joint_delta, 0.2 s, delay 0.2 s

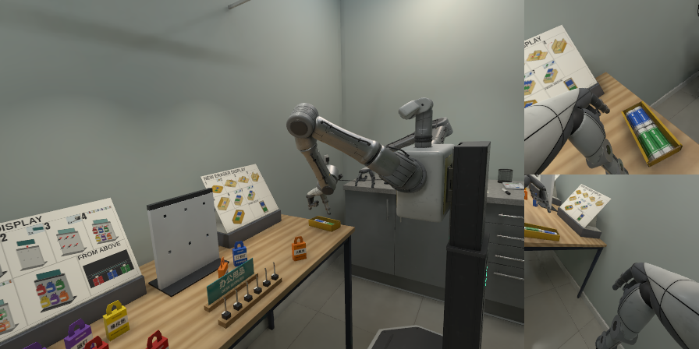R joints 46 114 -64 120 136 -25 -34, 482 -474 126, 5 20 -98, 86 49 15, 61, tips 10 -2 134, 16 104 135, 7 47 80, -11 43 71. L joints 121 57 -147 144 9 -44 149, 486 109 120, -3 -22 -98, -99 11 0, 72, tips 9 10 133, 16 -110 135, 7 -47 80, -11 -43 71. Torso joints 696. Base. Camera -206 1288 553, 66 -73 -17, -75 -66 -7

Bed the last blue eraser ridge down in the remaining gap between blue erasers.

done
